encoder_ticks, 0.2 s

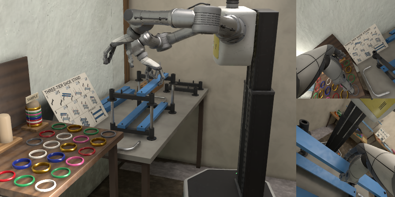R joints 57 31 -55 109 105 -98 -79, 454 -26 246, 1 3 -100, -97 26 0, 44, tips 14 20 134, 26 80 135, 7 80 136, -11 46 60. L joints 72 90 -67 110 -97 50 -151, 595 322 433, 7 -2 -100, -97 25 -7, 104, tips 9 10 133, 25 -112 135, 6 -113 135, -11 -113 131. Torso joints 741. Base. Camera 355 2009 809, 6 -95 -31, -100 -7 0
2699,2404,1419,3293,3239,937,1149,44,14,20,134,26,80,135,7,80,136,-11,46,60,2872,3073,1289,3294,942,2618,328,104,9,10,133,25,-112,135,6,-113,135,-11,-113,131,741,0,0,2048

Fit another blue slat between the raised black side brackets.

2699,2404,1419,3293,3239,937,1149,53,13,14,134,26,86,135,7,87,136,-11,45,63,2872,3073,1289,3295,942,2618,328,104,9,10,133,25,-112,135,6,-113,135,-11,-113,131,741,0,0,2048
